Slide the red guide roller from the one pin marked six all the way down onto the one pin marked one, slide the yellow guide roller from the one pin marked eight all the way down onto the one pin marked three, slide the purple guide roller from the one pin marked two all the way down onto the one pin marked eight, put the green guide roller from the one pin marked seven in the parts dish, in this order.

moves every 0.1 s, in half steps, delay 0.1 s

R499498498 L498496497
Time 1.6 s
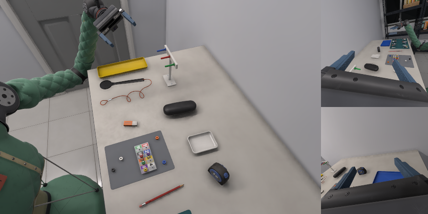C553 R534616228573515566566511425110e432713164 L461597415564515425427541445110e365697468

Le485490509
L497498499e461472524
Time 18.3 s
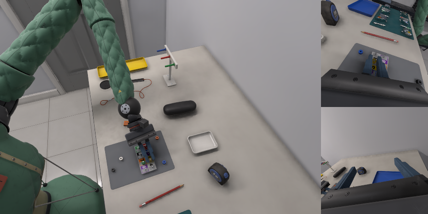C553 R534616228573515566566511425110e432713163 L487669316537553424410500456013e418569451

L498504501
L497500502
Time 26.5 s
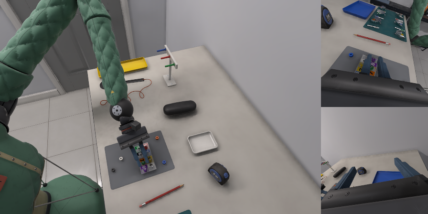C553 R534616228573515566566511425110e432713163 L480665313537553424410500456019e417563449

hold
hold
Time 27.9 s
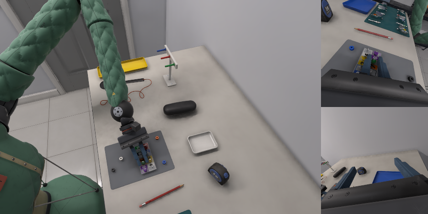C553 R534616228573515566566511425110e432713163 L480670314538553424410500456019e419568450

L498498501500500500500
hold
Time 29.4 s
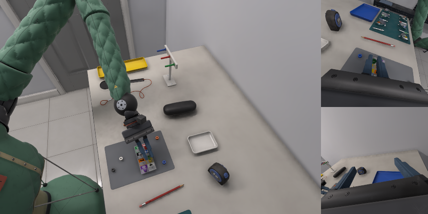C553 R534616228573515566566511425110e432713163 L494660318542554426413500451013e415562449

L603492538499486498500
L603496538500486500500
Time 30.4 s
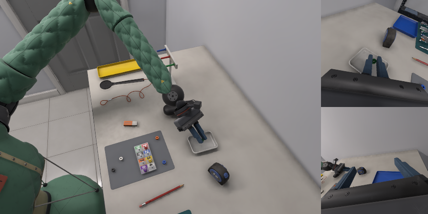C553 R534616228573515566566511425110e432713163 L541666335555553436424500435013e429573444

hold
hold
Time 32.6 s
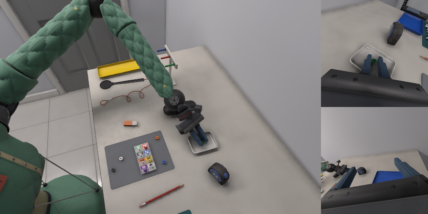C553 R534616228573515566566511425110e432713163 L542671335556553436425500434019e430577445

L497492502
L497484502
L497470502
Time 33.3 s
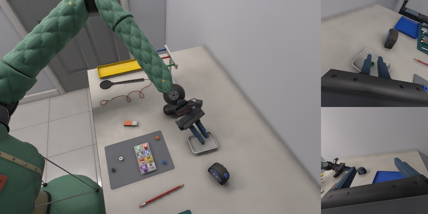C553 R534616228573515566566511425110e432713163 L540660337556553436425500434019e424567445

L460428543
L464442541
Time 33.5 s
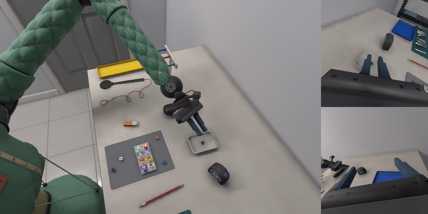C553 R534616228573515566566511425110e432713163 L536652341556553436425500434019e416562448

L474456530
L484472517
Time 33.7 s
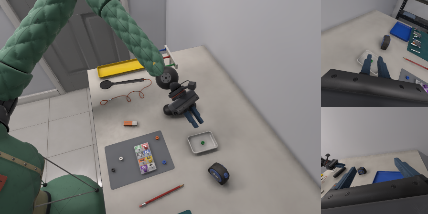C553 R533616228573515566566511425110e432713163 L533646345556553436425500434019e411559450

L492486507
hold
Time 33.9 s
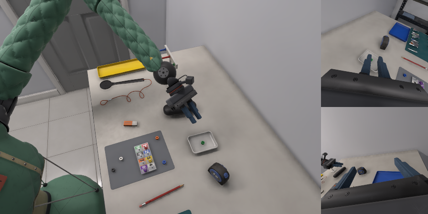C553 R534616228573515566566511425110e432713163 L531644346556553436425500434019e410558451

hold
L498496501
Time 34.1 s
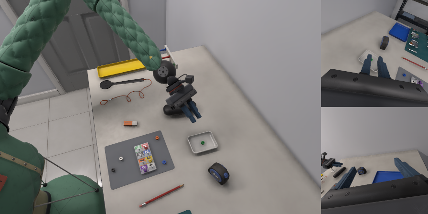C553 R534616228573515566566511425110e432713163 L531644346556553436425500434019e410558451

hold
hold
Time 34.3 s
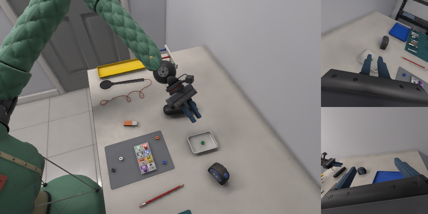C553 R534616228573515566566511425110e432713163 L531644346556553436425500434019e410558451

hold
L498496501
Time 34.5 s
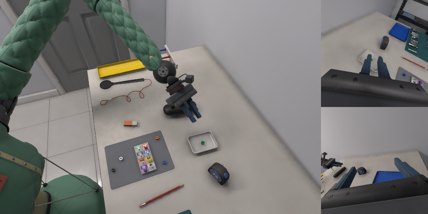C553 R534616228573515566566511425110e432713163 L531644346556553436425500434019e410558451

hold
hold
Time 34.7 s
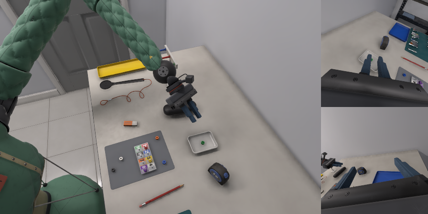C553 R534616228573515566566511425110e432713163 L532644346556553436425500434019e410558451

hold
hold
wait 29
done
